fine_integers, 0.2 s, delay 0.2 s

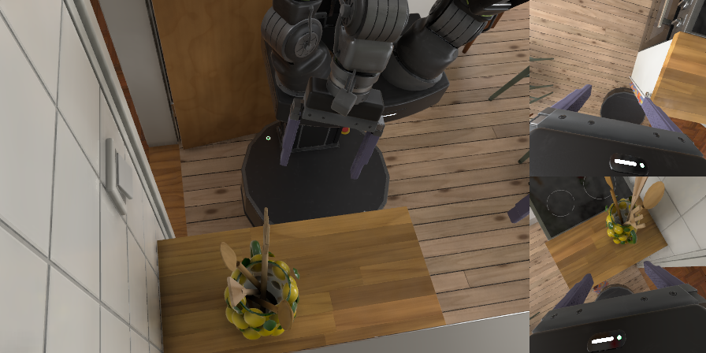R 445 -232 1174, 29 -19 -94, -29 -95 10, 110. L 549 199 1067, 0 0 -100, 0 -100 0, 110. Camera 792 -417 1834, -45 12 -89, 16 99 5
44486,-23158,117360,29264,-4049,4755,11000,54884,19874,106710,-31415,-5,25,11000

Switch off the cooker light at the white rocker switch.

45723,-28329,123297,27049,-6411,7743,11000,54882,19886,106710,-31413,-4,-3,11000
